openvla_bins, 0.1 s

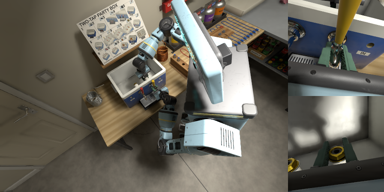R 14 -154 1146, 25 39 89, 80 -60 4, 30. L 81 -69 1069, -47 -48 75, 82 -55 16, 23. Base. Camera 1079, -16 -46 -87

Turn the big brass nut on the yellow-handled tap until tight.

128 128 128 128 128 128 100 128 128 128 128 128 128 0 128 128 128
